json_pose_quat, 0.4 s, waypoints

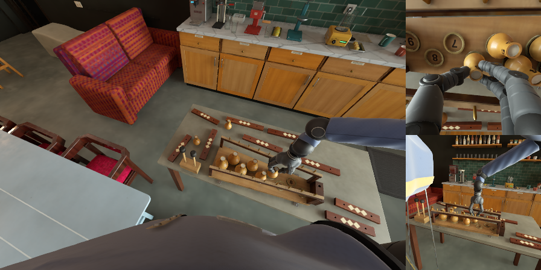R 486 -403 111, 1 2 -100, 32 95 2, 14, tips 0 -17 176, 15 19 177, -15 19 178. Base. Camera 128 -6 932, 57 4 -82, 5 -100 -1
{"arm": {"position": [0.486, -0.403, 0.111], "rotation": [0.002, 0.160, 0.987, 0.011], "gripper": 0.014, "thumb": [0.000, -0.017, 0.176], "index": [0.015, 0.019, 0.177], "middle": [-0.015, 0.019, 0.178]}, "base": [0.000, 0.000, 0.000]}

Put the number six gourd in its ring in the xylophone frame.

{"arm": {"position": [0.485, -0.403, 0.103], "rotation": [0.004, 0.160, 0.987, 0.012], "gripper": 0.000, "thumb": [0.000, -0.007, 0.172], "index": [0.015, 0.012, 0.175], "middle": [-0.015, 0.009, 0.174]}}
